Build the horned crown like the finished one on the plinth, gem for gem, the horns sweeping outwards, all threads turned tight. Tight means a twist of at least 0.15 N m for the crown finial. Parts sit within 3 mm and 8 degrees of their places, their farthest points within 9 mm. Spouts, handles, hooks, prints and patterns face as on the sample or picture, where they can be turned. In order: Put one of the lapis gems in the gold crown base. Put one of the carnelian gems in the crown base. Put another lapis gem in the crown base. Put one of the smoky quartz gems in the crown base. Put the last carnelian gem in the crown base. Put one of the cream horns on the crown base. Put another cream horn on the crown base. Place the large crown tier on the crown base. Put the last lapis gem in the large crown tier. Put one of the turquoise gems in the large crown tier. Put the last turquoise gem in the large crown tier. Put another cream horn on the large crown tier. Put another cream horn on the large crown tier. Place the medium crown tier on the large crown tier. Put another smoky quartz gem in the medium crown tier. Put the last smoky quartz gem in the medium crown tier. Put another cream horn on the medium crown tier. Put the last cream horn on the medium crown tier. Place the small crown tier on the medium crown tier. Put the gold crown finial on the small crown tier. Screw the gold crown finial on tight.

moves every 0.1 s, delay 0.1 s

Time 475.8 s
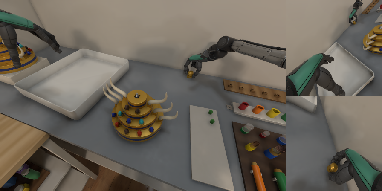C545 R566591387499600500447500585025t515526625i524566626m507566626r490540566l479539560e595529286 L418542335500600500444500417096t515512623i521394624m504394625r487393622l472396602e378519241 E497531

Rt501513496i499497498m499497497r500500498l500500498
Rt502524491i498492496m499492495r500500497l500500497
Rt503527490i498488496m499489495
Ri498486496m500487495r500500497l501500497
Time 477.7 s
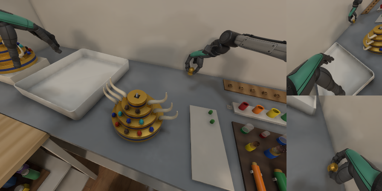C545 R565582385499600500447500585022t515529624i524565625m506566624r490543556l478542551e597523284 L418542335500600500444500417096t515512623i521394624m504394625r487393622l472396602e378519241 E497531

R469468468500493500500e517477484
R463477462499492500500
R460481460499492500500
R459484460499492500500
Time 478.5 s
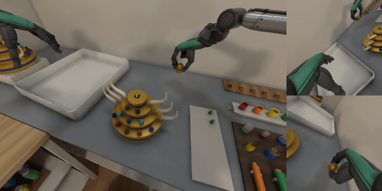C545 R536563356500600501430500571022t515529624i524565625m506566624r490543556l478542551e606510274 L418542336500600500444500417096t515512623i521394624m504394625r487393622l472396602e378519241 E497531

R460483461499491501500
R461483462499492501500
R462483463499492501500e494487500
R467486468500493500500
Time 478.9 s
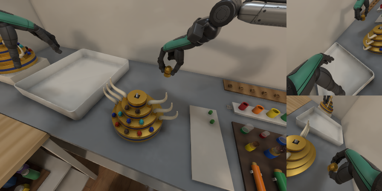C545 R520557340500600500422500562022t515529624i524565625m506566624r490543556l478542551e605506273 L418542336500600500444500417096t515512623i521394624m504394625r487393622l472396602e378519241 E497531

R471488472500494500500
R471489472500494500500
R467488468500493501500
R464491465499492501500e486487505
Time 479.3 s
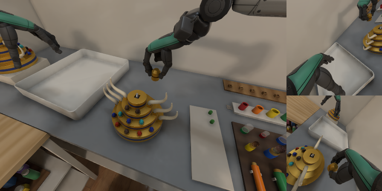C545 R508552328500600500416500555022t515529624i524565625m506566624r490543556l478542551e602502274 L418542336500600500444500417096t515512623i521394624m504394625r487393622l472396602e378519241 E497531

R465496466499493500500
R475505476500495500500
R487513487500497500500
R496511495
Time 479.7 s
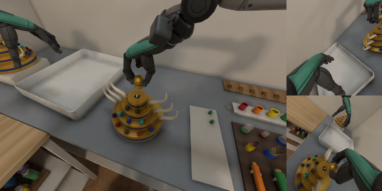C545 R497551317500600500412500548022t515529624i524565625m506566624r490543556l478542551e598498276 L418542336500600500444500417096t515512623i521394624m504394625r487393622l472396602e378519241 E497531

hold
hold
hold
Rt501524491i498486496
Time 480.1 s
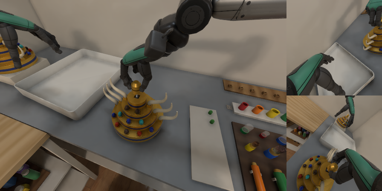C545 R496554315500600499412500547022t515529624i524565625m506566624r490543556l478542551e597499277 L418542336500600500444500417096t515512623i521394624m504394625r487393622l472396602e378519241 E497531

hold
hold
R501503499
R502506499
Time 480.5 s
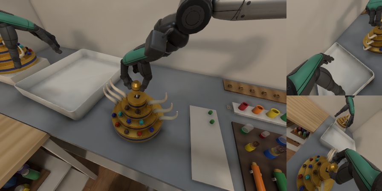C545 R496554315500600499412500547022t514529624i524565625m506566624r490543556l478542551e597499277 L418542336500600500444500417096t515512623i521394624m504394625r487393622l472396602e378519241 E497531

R502508499
R501507499t504525491m499488496
R500506499
R500505500
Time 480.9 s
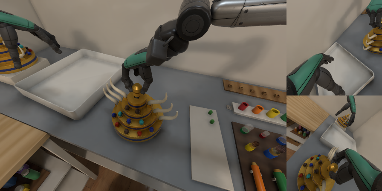C545 R496557315500600499412500547022t514529624i524565625m506566624r490543556l478542551e597500277 L418542336500600500444500417096t515512623i521394624m504394625r487393622l472396602e378519241 E497531

R500504500
hold
hold
R501499500500518500500t503523493i498487496m500489496e494483494
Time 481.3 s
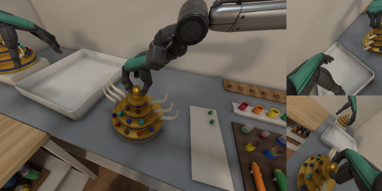C545 R496558315500600499412500547022t515529624i524565625m506566625r490543556l478542551e597501277 L418542336500600500444500417096t515512623i521394624m504394625r487393622l472396602e378519241 E497531

R500499500500537500500t502519494i498489496m500490496
R500498499501548500500t502516495i498490497m500491497
R500498499501552500500t501515496i498491497m500492497e466465496
R500498500501556500500t501512497i499491498m500493498
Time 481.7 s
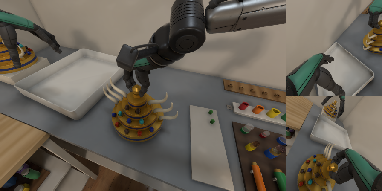C545 R496558315500600499445501583022t515529624i524566625m506566625r490543556l478542551e589488274 L418542335500600500444500417096t515512623i521394624m504394625r487393622l472396602e378519241 E497531

R500498500501558500500i499492498e451481509
R500498500501559500500t501512497m500494498
R500498500500559500500t501512497
R501498499500559500500e448502512
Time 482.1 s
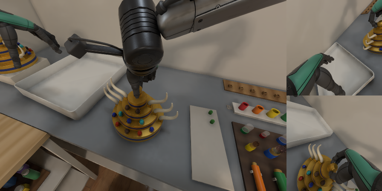C545 R496558315500600499512501599023t515528624i524566625m506566625r490543556l478542551e574483277 L418542336500600500444500417096t515512623i521394624m504394625r487393622l472396602e378519241 E497531

R501499499500558499500t501512497i498493498
R501499499500558499500e455508508
R500498499500558499500t501511497e458506503
R501498498501559499500t500506499i500496499m500497499
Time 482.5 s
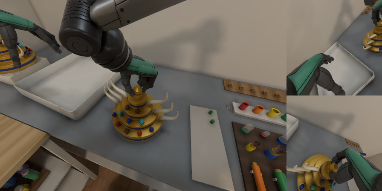C546 R496558315499600499581501559023t515528624i524566625m506566625r490543556l478542551e554484281 L418542335500600500444500417096t515512623i521394624m504394625r487393622l472396602e378519241 E497531

R500499498501559500500t500501500i500499500m500499500e477522512
R500499499500538500500t500499500i500501500m500501500
R500499500500494500500t500498500i500501500m500501500e501498499
R500499500500458500500t500497500i500502500m500501500
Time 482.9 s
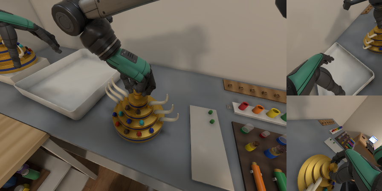C546 R496558315500600499599500489025t515527624i524567626m506568626r490543556l478542551e544490284 L418542335500600500444500417096t515512623i521394624m504394625r487393622l472396602e378519241 E497531

R500498499500443500500t500497500i500502500m500502500e526482491
R500499500500441500500t500496500i500503500m500503499
R500500500500441501500m500503499
R500500500500442501500m500501500r500499501l500499501
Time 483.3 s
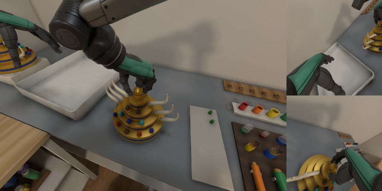C545 R496558315500600500578500562032t514523624i524570626m506571625r490543556l478542551e558484281 L418542336500600500444500417096t515512623i521394624m504394625r487393622l472396602e378519242 E497531

R500499500500442500500r500499502
R501499500500442500500m500499500r500498506l501498505
R501500499500442500500r500499504l501499504e557516493
R501501499500442500500r500497504
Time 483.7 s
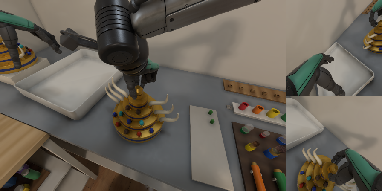C545 R496558315500600499508501600034t514522624i524571626m506571626r490541560l478540554e579488280 L418542336500600500444500417096t515512623i521394624m504394625r487393622l472396602e378519241 E497531

R501501500499442500500r500499505l500500502e550527492
R501501501499443501500
R501500501499447501500l500500502
R501500501499450501500t501503500i500495499m500497500r500500502l501499503
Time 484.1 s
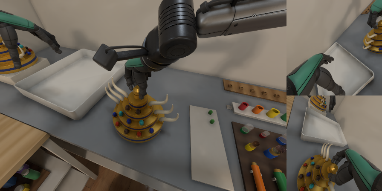C545 R496558315501600500433501575034t514522624i524571626m506571625r490540565l478540557e596500278 L418542336500600500444500417096t515512623i521394624m504394625r487393622l472396602e378519241 E497531

R500500501499451501500t501505500i500493499m500495500r500500501e511543511 Le500499500
R500501501499451501500m500495500e501553518
R500502501499477501500t500499500i500496500m500495500e501537511
R500501501499515501500t499504499i499501500m500499499
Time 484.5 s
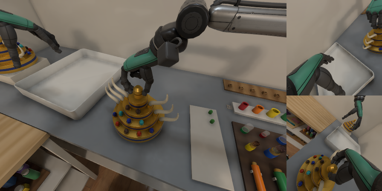C545 R496558315500600500402500518027t516524625i524565625m506566625r490540566l479539559e598516282 L418542335500600500444500417096t515512623i521394624m504394625r487393622l472396602e378519241 E497531

R500499499500542500500t499509498i499499500m500498499r500500498l500501498
R500498498500551500500t501514497i499496499m500497498r500500497l500500497
R499499499500552500500l501500497
R498499500500555500500t504512497i499493498m500494498r500500497l501501497e474474508
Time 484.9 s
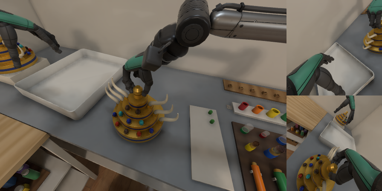C545 R497558315500600500419500559024t514526624i524565625m506565625r490540565l479539558e599511281 L418542336500600500444500417096t515512623i521394624m504394625r487393622l472396602e378519241 E497531

R498498500500558500500i499493498r500500497l501501497
R498498500501560500500r500500497e452470513
R498498500501560499500t505512497r500500497l500500498
R498498500500559499500e441475509
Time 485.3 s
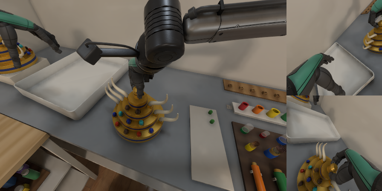C545 R497558315499600499495501600024t514526624i524564625m506565625r490540561l479540554e581499285 L418542336500600500444500417096t515512623i521394624m504394625r487393622l472396602e378519241 E497531

R498498500500559499500r500501497l500501498
R498498500500560499500e442482501
R498499499500560499500e445484497
R498498499500559499500t505512497r499501499l500501499e448484492
